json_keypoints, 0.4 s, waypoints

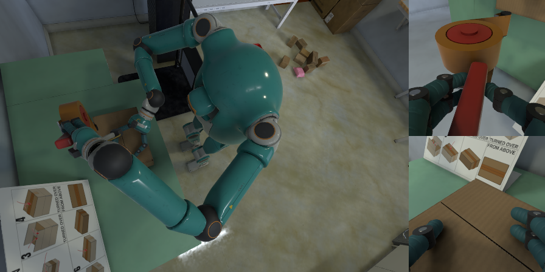R 475 38 121, 71 52 -47, 62 -78 10, 80, tips 0 -50 145, 12 48 146, -12 48 146. L 578 38 367, 43 -64 -64, 5 72 -69, 15, tips 0 15 144, 12 -17 147, -12 -17 147. Base. Camera 416 304 931, -31 -23 -92, -90 39 21
{"right": {"points": [389.0, -23.9, 178.1, 443.3, 77.1, 116.6, 506.0, -0.8, 126.2], "thumb": [0.0, -49.5, 145.2], "index": [11.5, 48.0, 146.5], "middle": [-11.5, 48.1, 146.5]}, "left": {"points": [526.6, 114.9, 443.8, 578.6, 50.6, 355.1, 577.0, 25.1, 379.7], "thumb": [0.0, 15.4, 144.0], "index": [11.5, -16.9, 147.0], "middle": [-11.5, -17.4, 147.0]}, "base": [0.0, 0.0, 0.000]}

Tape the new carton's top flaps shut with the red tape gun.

{"right": {"points": [390.3, -25.0, 167.1, 448.2, 68.7, 103.0, 501.5, 2.1, 111.1], "thumb": [0.0, -44.5, 146.2], "index": [11.5, 48.2, 146.5], "middle": [-11.5, 39.3, 146.5]}, "left": {"points": [511.8, 3.7, 442.5, 563.4, -53.1, 349.6, 562.5, -69.8, 361.6], "thumb": [0.0, -8.5, 132.0], "index": [11.5, 6.0, 136.6], "middle": [-11.5, 6.1, 135.9]}, "base": [0.6, -0.5, 0.000]}
